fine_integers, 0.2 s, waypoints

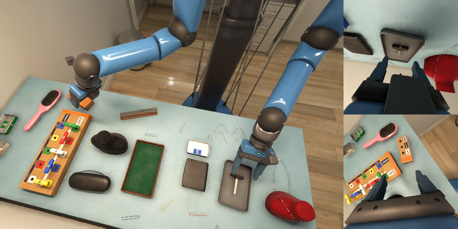R 263 -615 154, -8 -46 -88, -85 50 -18, 78. L 497 11 71, 61 -15 -78, 24 97 0, 67. Base. Camera 609 -261 729, -45 -1 -89, -6 100 1
26302,-61536,15417,13340,-24469,5366,7800,49665,1127,7121,3039,24474,-1058,6712,0,0,0

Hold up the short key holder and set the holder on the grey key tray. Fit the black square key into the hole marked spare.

24728,-63588,13335,13386,-22865,4802,7800,49617,1165,7129,3015,24499,-1058,6712,12,-20,-1
